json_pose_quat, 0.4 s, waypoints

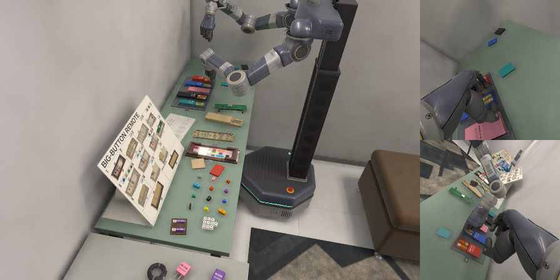R 532 -104 261, 0 0 -100, -1 100 0, 8, tips 17 31 107, 18 63 108, 6 44 74, -10 40 66, -21 39 60. L 488 -9 56, 0 -3 -100, -2 100 -3, 22, tips 17 -21 106, 17 -72 108, 6 -43 75, -10 -41 66, -22 -39 59. Base. Camera 224 1564 915, 13 -76 -63, -98 -19 3
{"right": {"position": [0.532, -0.104, 0.261], "rotation": [0.002, 0.004, -1.000, -0.002], "gripper": 0.008, "thumb": [0.017, 0.031, 0.107], "index": [0.018, 0.063, 0.108], "middle": [0.006, 0.044, 0.074], "ring": [-0.010, 0.040, 0.066], "little": [-0.021, 0.039, 0.060]}, "left": {"position": [0.488, -0.009, 0.056], "rotation": [0.000, 0.008, -1.000, 0.013], "gripper": 0.022, "thumb": [0.017, -0.021, 0.106], "index": [0.017, -0.072, 0.108], "middle": [0.006, -0.043, 0.075], "ring": [-0.010, -0.041, 0.066], "little": [-0.022, -0.039, 0.059]}, "base": [0.000, 0.000, 0.000]}

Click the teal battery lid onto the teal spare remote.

{"right": {"position": [0.532, -0.105, 0.261], "thumb": [0.017, 0.030, 0.107], "index": [0.017, 0.063, 0.108], "ring": [-0.010, 0.040, 0.065]}, "left": {"position": [0.429, -0.087, 0.038], "rotation": [0.001, 0.019, -1.000, 0.011], "gripper": 0.024, "thumb": [0.016, -0.019, 0.106], "index": [0.016, -0.074, 0.108], "little": [-0.021, -0.039, 0.060]}}
